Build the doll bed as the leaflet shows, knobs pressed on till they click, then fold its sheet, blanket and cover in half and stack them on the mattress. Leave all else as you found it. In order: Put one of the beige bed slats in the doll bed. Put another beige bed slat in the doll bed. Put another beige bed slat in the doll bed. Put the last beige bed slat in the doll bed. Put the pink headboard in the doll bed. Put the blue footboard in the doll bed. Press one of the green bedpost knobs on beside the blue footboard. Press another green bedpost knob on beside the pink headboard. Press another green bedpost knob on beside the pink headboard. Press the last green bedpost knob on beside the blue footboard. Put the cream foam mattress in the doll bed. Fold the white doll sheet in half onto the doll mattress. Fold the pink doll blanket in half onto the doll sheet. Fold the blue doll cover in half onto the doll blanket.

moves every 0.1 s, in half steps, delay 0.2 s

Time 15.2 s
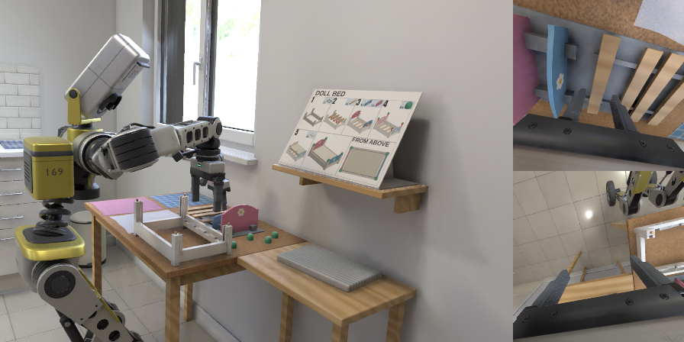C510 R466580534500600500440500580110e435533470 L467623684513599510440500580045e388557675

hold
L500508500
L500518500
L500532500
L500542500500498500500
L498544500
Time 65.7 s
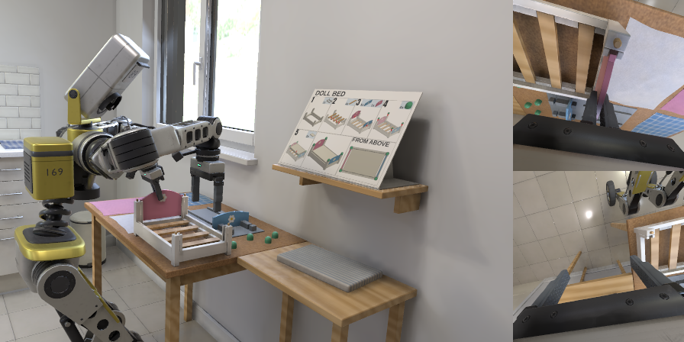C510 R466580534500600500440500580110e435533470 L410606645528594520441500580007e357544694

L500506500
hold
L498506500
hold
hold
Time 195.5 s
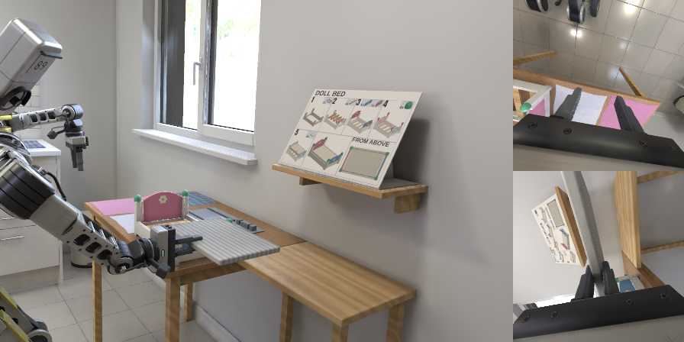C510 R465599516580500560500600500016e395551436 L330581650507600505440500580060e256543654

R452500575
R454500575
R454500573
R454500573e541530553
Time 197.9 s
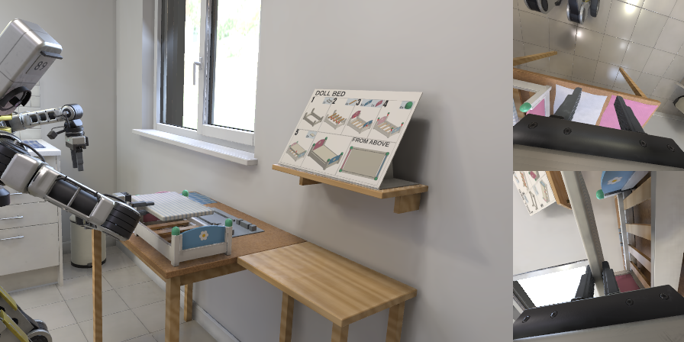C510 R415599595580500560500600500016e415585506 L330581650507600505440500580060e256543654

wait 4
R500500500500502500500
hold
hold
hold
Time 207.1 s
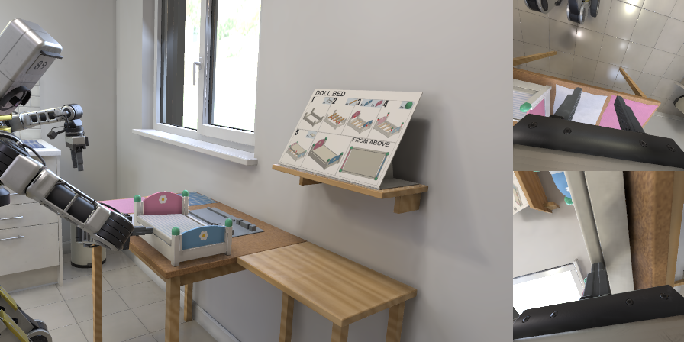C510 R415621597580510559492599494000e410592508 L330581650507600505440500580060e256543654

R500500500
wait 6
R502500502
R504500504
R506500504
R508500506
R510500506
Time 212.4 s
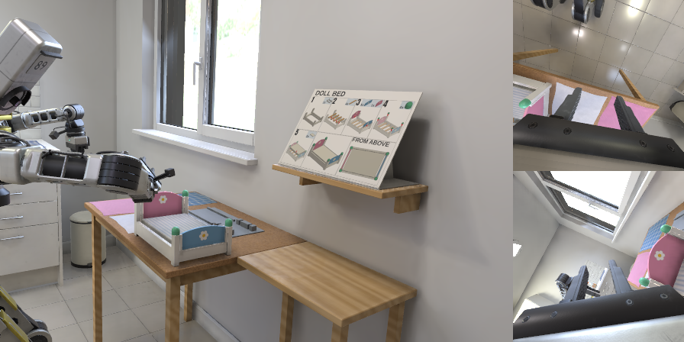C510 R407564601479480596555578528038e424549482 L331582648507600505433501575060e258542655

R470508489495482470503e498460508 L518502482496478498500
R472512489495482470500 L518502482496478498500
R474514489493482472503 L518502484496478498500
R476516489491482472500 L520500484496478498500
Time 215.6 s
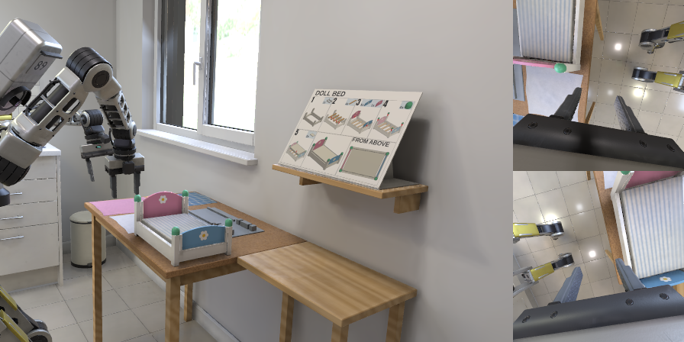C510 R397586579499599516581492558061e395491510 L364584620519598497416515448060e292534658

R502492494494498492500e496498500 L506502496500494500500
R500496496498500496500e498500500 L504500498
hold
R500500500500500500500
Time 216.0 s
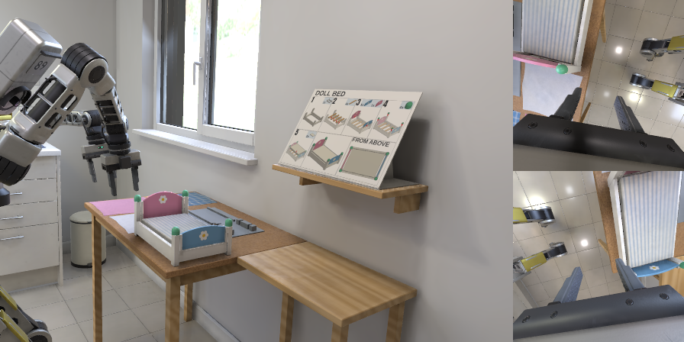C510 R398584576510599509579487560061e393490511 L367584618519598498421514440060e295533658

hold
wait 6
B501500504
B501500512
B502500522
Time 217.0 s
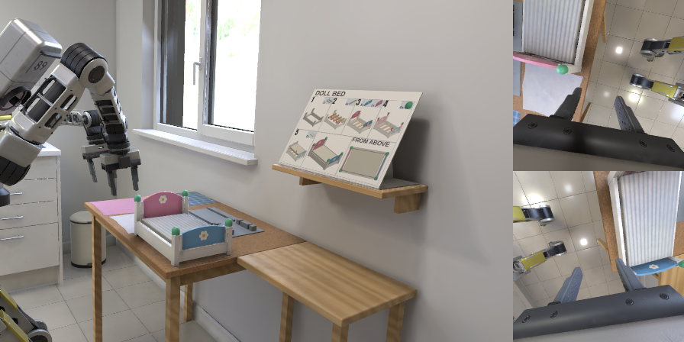C510 R398584576511599508579486560061e393489511 L367584618519598498421514440060e295533657

R500500502 L498500500 B502500532
B503500540
L498500502 B503500548
B504500556
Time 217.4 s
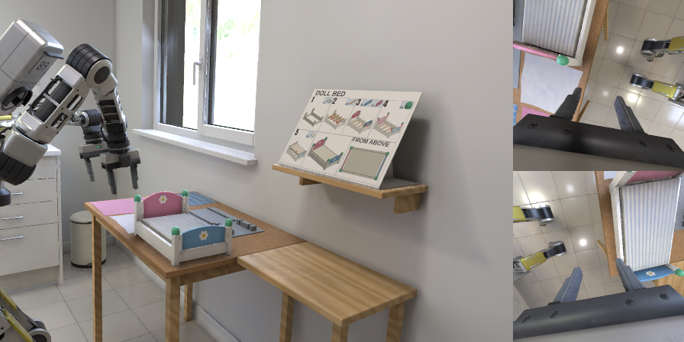C510 R395584582510599509575486564061e395490517 L362584622519598499425514436060e288533657

R498500502 B504500563
B505501568
B505501573
B505500577
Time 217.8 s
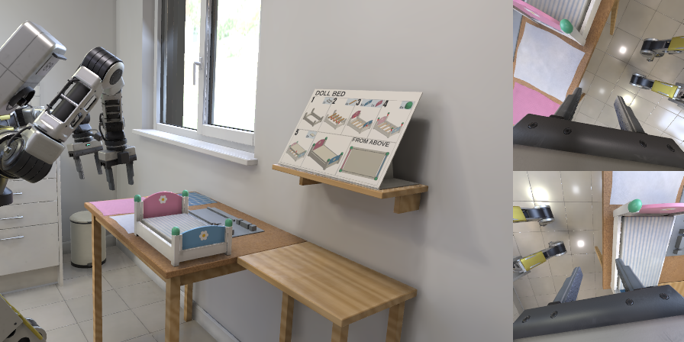C510 R386584599509599511562486578061e397490538 L345584632519598503438514422060e263533651

B505500579
B506500580
B506501581
B506501581
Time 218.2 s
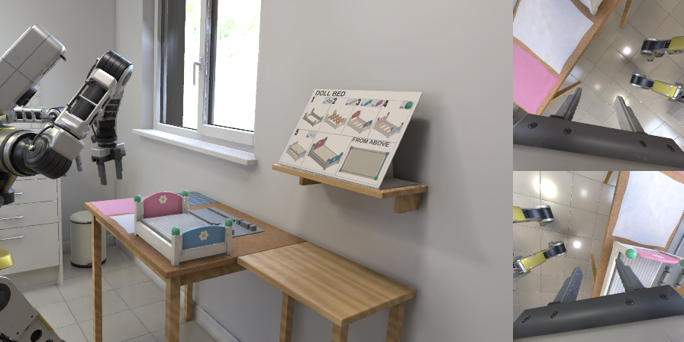C510 R372584615506599512545486588061e397490555 L326584639518598506455514412060e244533643

B505500578
B505500575
B505500571
B505500565
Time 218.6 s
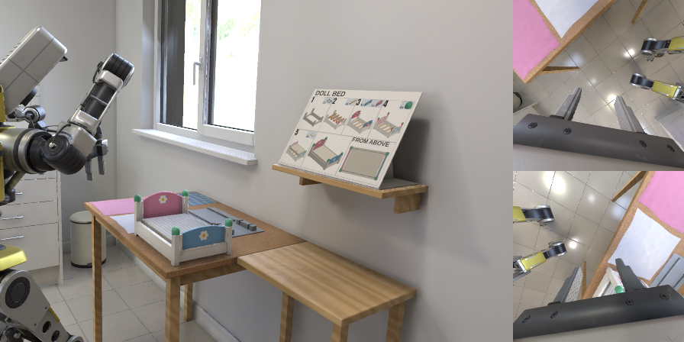C510 R352584630503599513522486597061e390490577 L302584642516598510478514403060e221533626

B504500559
B503501552
B503501544
B502500536
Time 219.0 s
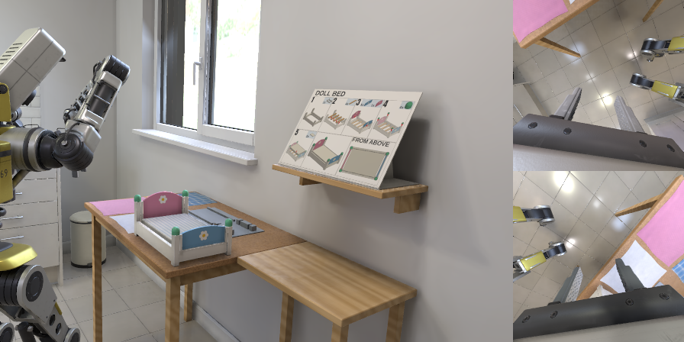C510 R334584639500599514502486599061e382490595 L282584640514598514498514401060e206533608

R502500500 B502500527
L502500500 B501500518
R502500500 L502500500
B506500502
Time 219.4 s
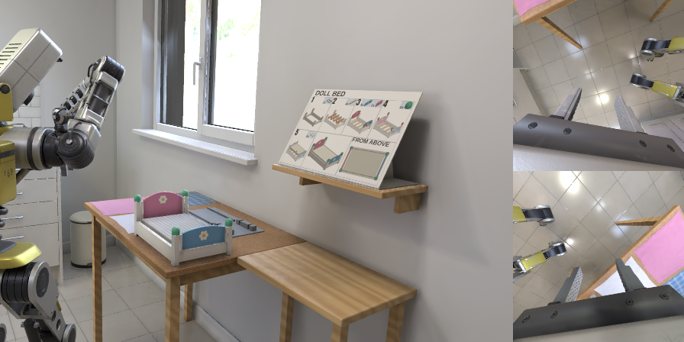C510 R322584641499599514491486599061e375490603 L270584637512598515509514401060e199533597

L502500500 B517500500
B531500500
B543500500
B553500500
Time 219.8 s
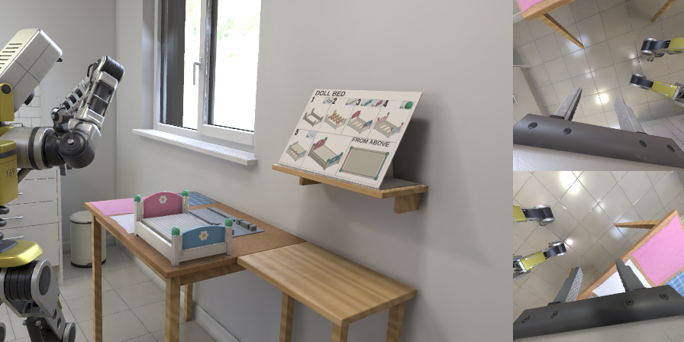C510 R321583644498599514489486598061e374490607 L269583639512598516511514402060e198533599

B559500500
B562500500
B561500500
B556500500
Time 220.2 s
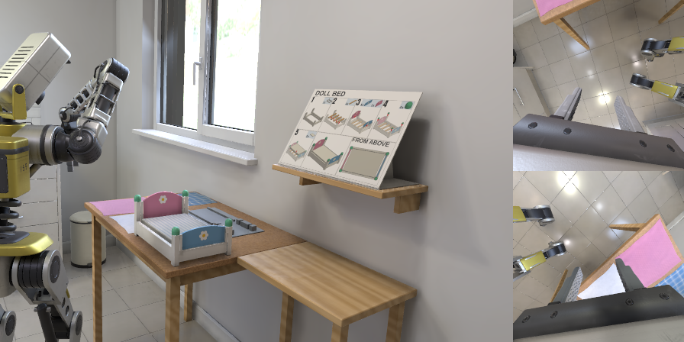C510 R319584666498599514490486598061e372490628 L267584661512598515511514402060e196533620

B548500500
B538500500
B526500500
B512500500
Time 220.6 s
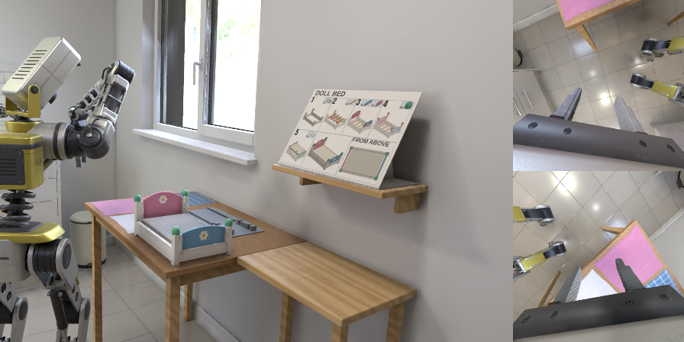C510 R317584691498599514490486599061e370490653 L265584686512598515511514402060e194533645

B502500497
B499500491
B501500483
B503500475
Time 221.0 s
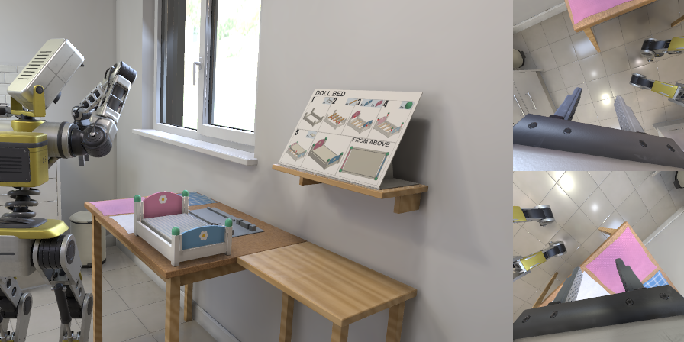C510 R316584698499599514490486599061e369490660 L264584693512598515510514401060e193533652

R502500500 B505500467
L502500500 B506500460
R502500500 B506499454
B506499447
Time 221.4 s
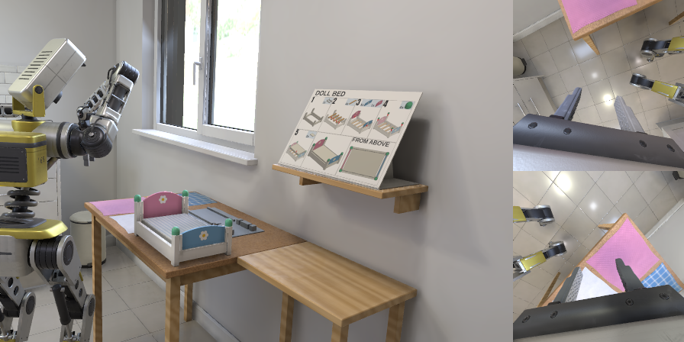C510 R323584697500599514497486599061e373490656 L271584697513598514503514401060e197533661

B507500441
B508500436
L500500500500500498500 B508500431
R502500500 L502500500 B508499427
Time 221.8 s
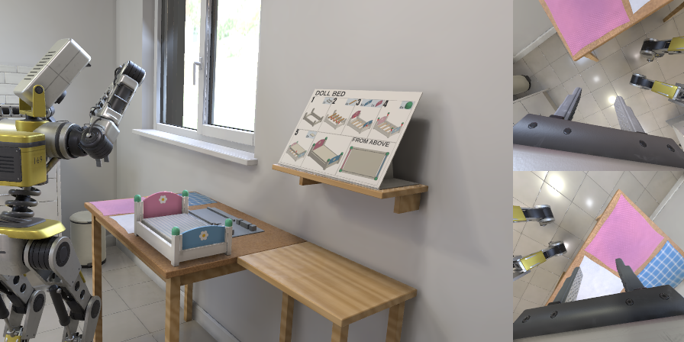C510 R341584696502599514515486598061e384490644 L290584704515598512485514402060e213533686

B509499423
B509499421
B510499419
B510499417
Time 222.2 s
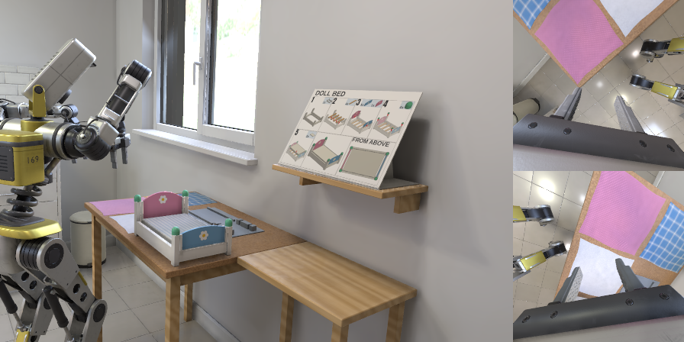C510 R360584690505599513533486593061e391490633 L311584709518598508467514407060e229534703

B510500416
B509500417
B509499418
B509499420
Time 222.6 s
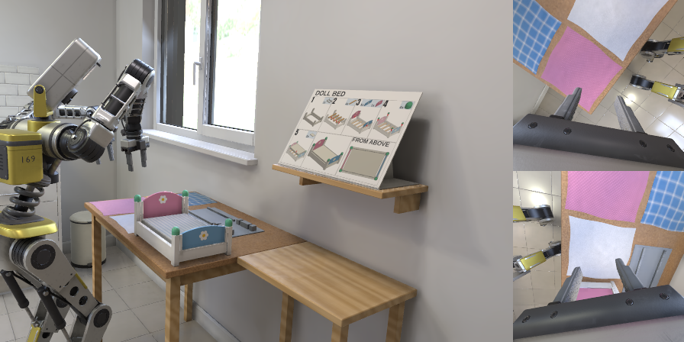C510 R381584678508599512556486582061e397490615 L338584708519598503445514418060e257534723

B509499422
B509499425
B509500429
B508500433
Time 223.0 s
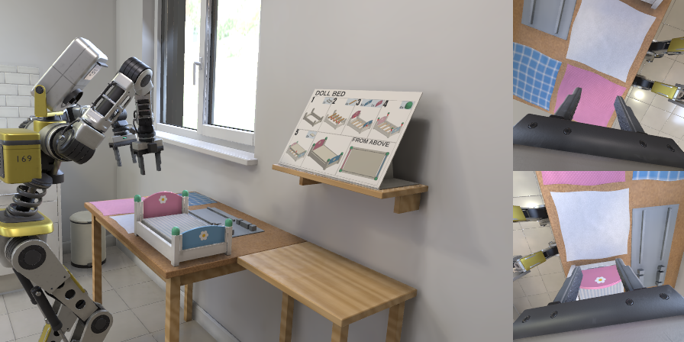C510 R398584662510599509574486566061e399490597 L364584701520598499426514434060e289534735

B507500438
B506499444
B506499450
B505500457
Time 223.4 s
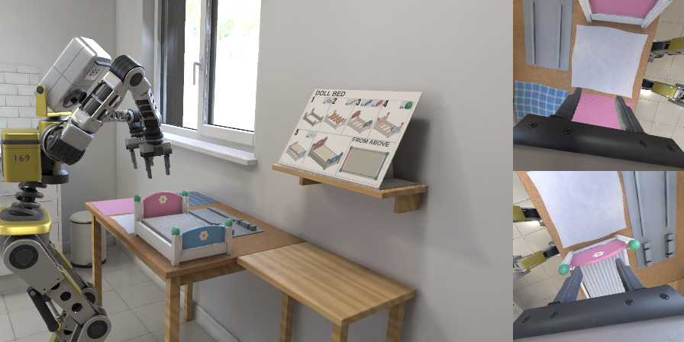C510 R409584645512599507586486550061e397490581 L384584691519598495414514450060e317534739

R500500502 B504500464
L498500502 B503500471
B503500479
B502500486
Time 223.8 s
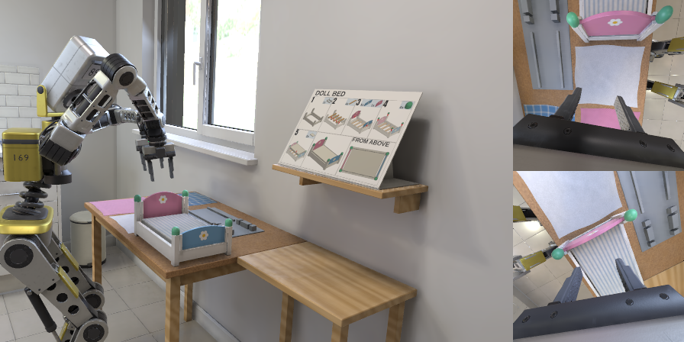C510 R415584633513599505592486538061e393490571 L396584682518598492408514462060e336534738

R500500502 L500500502
hold
hold
hold
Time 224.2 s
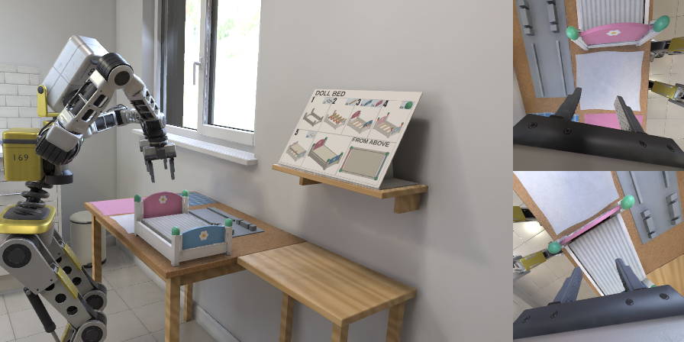C510 R416584629513599505593486533061e392490568 L399584678518598491407514467060e342534738

L500500500
hold
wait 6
R498502508498498500500 L496502506500498500500
R494504518498496502500e514512510 L488504512498496502500
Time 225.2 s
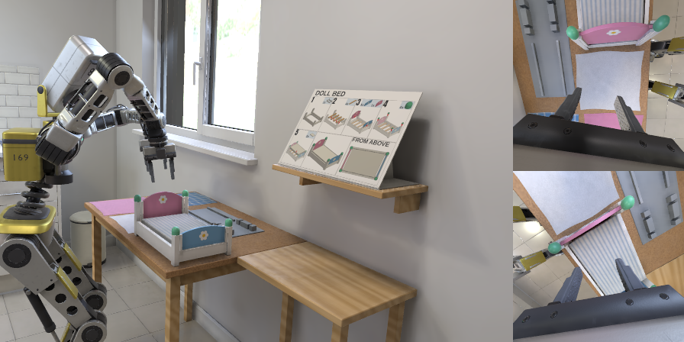C510 R416584629513599505593486534061e392490569 L399584678518598491407514466060e342534738

R489508534496492502500e530526519 L477508523496492504500
R487510548494488504500e537534533 L469510533496488504500
R481514564490484504500e529534559 L457514545494484506500
R476516575488482506500e516532578 L451516553492482508500
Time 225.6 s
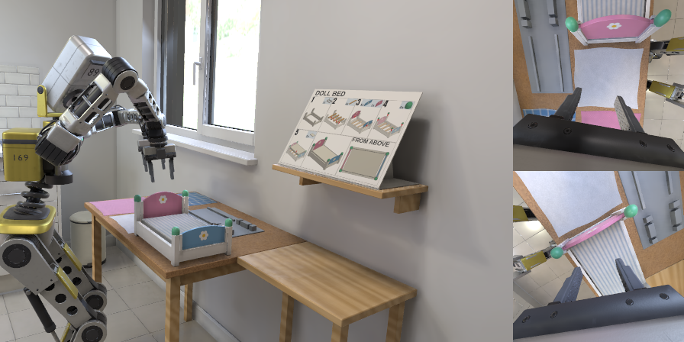C510 R415585634512599503592488538061e395492571 L396585682517598490408512462060e339535740

R476520579488482506500e506532586 L449520555492480508500
R478526576490482506500 L449526553492482508500
R481540564492484504500 L457540545494484508500
R485554550494488502500 L467554535496488506500
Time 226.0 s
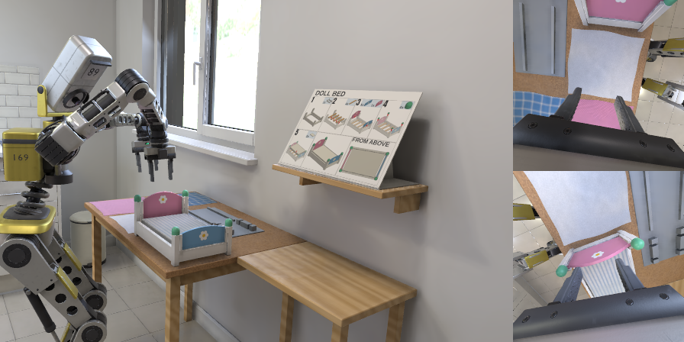C510 R410589650508600495586496550061e399500587 L385589693514598487414505449060e324539745

R491564530496492502500 L479564522498492504500
R496570514e521552527 L490568510
R500572504500498500500e528554513 L498570502
R500570500e528556509 L500570500
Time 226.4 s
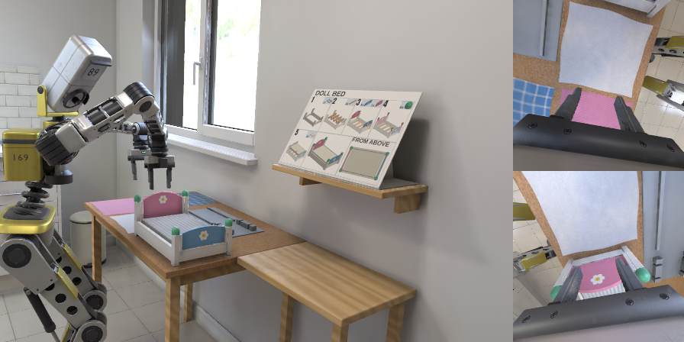C510 R407601659506599491582500557061e400509601 L379601700511598485418500442060e312545746

R500570500e524554507 L500570500
R500570500e522558507 L500570500
R500568500e520558504 L500568500
R500564500e518560504 L500564500
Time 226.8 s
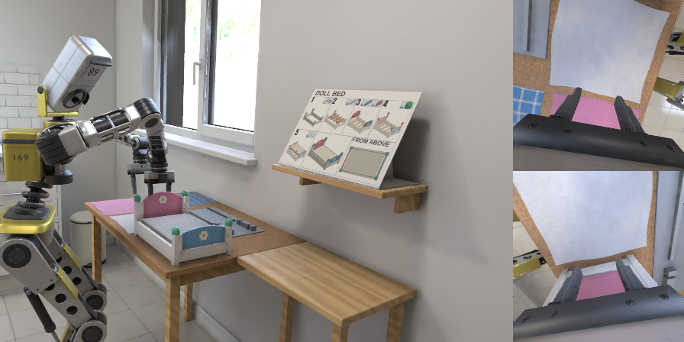C510 R407616660506599491582500558061e406522603 L379616700511598485418500443060e313549746

R502554500e514550500 L500554500
R500544500e510540498 L500542502
R500528500e508530496 L500528500
R500516500e506522496 L500518500
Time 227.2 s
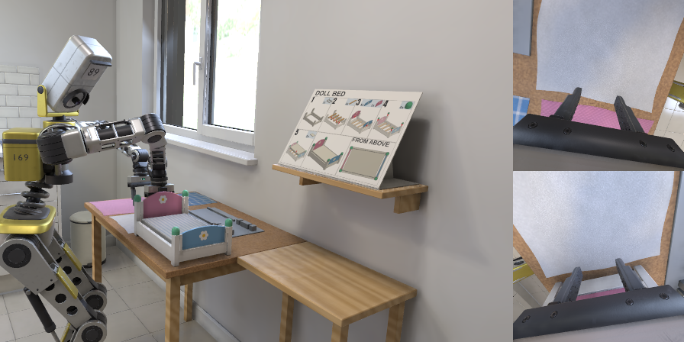C510 R407629660506599491582500558061e410534604 L379629700511598485418500443060e315553746

R500508500
hold
hold
L500500500
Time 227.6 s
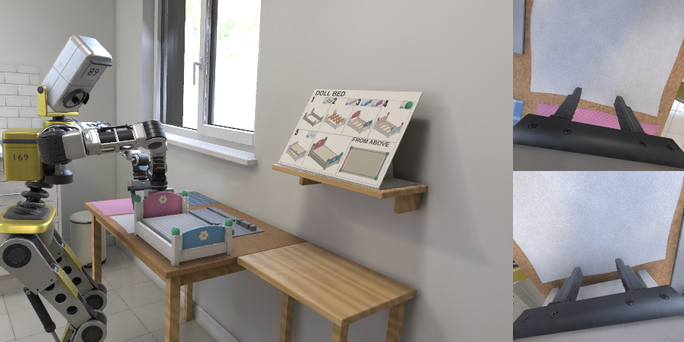C510 R407633660506599491582500558061e411539604 L379633700511598485418500443060e317554746

hold
hold
hold
R498500500
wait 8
R500502500 L500504500
R500508500 L500508500
R500514500 L498512498
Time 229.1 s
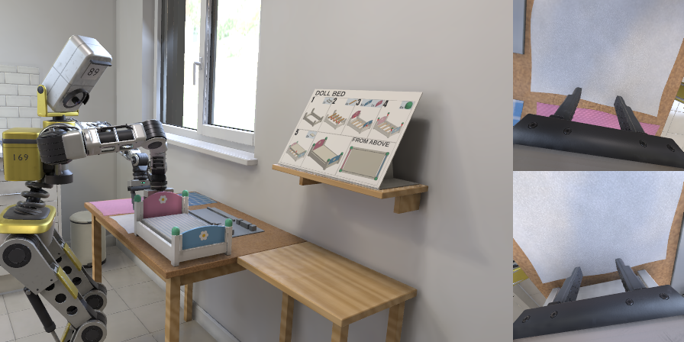C510 R407633660506599491582500558061e411539604 L379633700511598485418500443060e317554746

R500518500 L498516498
R498518500 L498518500
R498516500e504518494 L500518500
R500512498e506520492 L500512498
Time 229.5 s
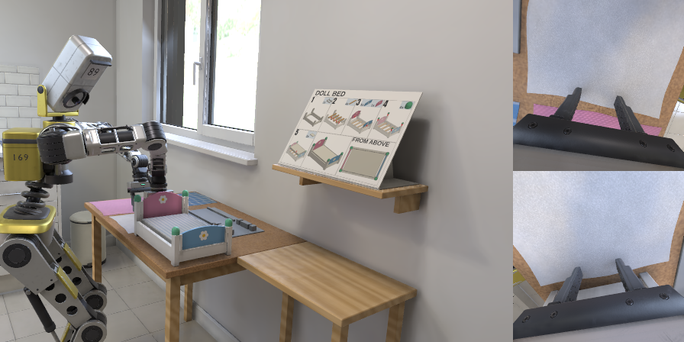C510 R407635660506599491582500558061e411541605 L379635700511598485418500442060e317555746

R502510498e506518490 L500508498
R500506500 L500506500
R500504500 L500506502
R500504500500500500497
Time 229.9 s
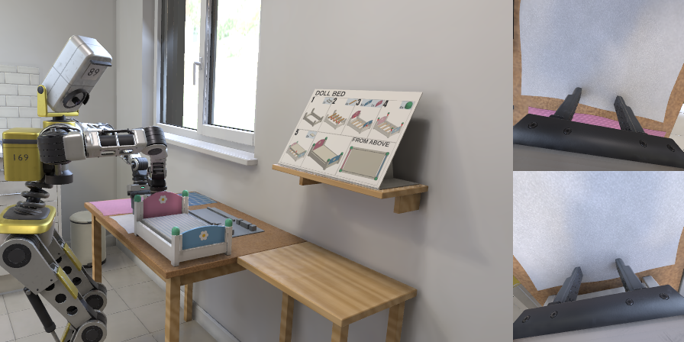C510 R407638659506599491582500558061e412545604 L379638700511598485418500442060e318556746

R500506500 L500506502
hold
hold
hold
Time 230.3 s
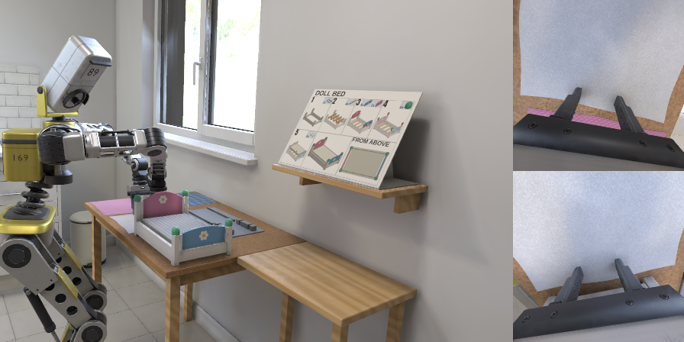C510 R407638659506599491582500558059e412545604 L379638700511598485418500443060e318556746

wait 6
R500506502500500500494 L500506502500500500491
hold
R500504500
L500506502500500500503
R500504500500500500496 L500504502500500500497
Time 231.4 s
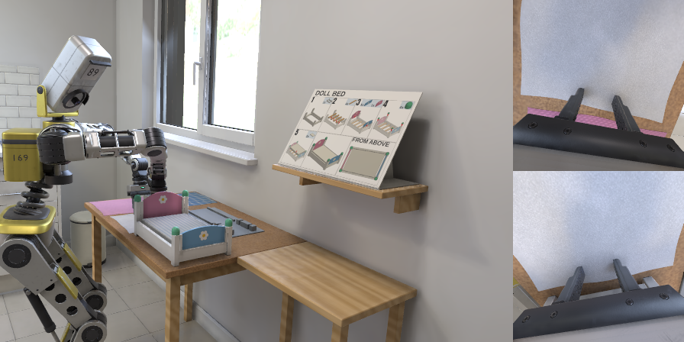C510 R407638659506599491582500558053e412545604 L379638700511598485418500443052e318556746

hold
hold
hold
R500504500500500500493 L498504500500500500493
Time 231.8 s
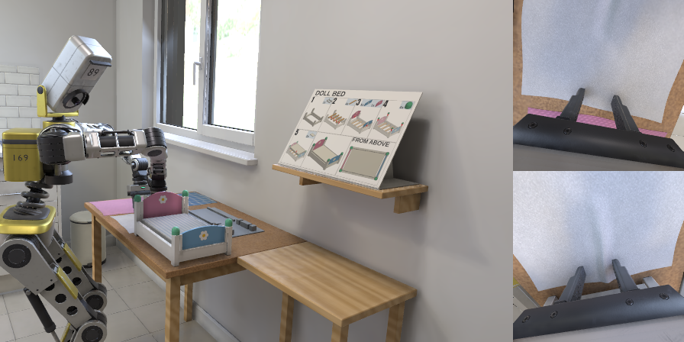C510 R407638659506599492582500558049e412545604 L379638700511598484418500443050e318556746

hold
hold
L500504502
R500504500500500500496 L500504502500500500496
hold
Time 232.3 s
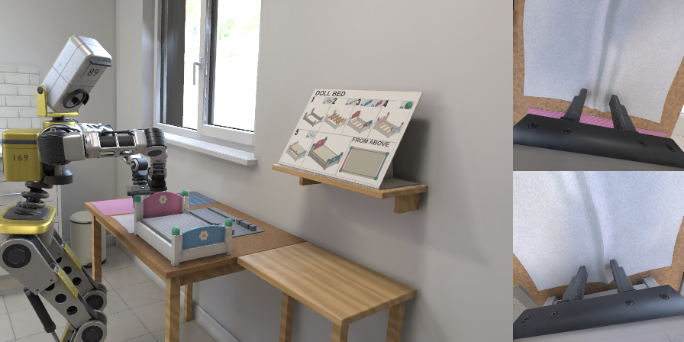C510 R407638660506599492582500558043e412545604 L379638700511598484418500443043e318556746

hold
hold
R500504500500500500494 L500504502500498502494
hold
hold
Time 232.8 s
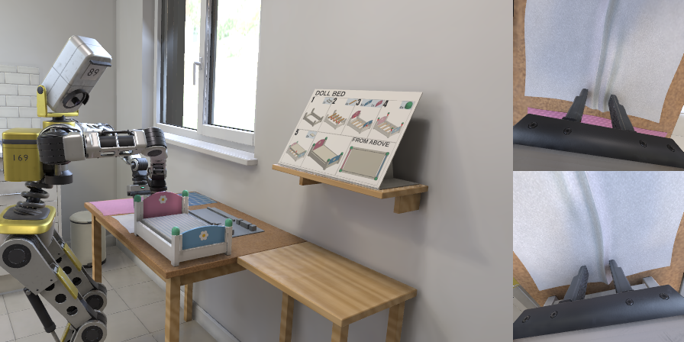C510 R407638659506599492582500558039e412545604 L379638700511598484418500443039e318556746

hold
R500504500500500500495 L498504500500500500495
hold
hold
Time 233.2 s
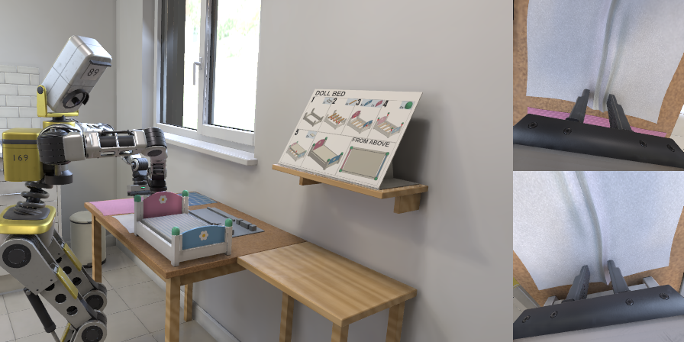C510 R406638659506599492582500558029e412545604 L379638700511598484418500442028e318556746

hold
R500504500500500500494 L498504500500500500495
hold
hold
hold
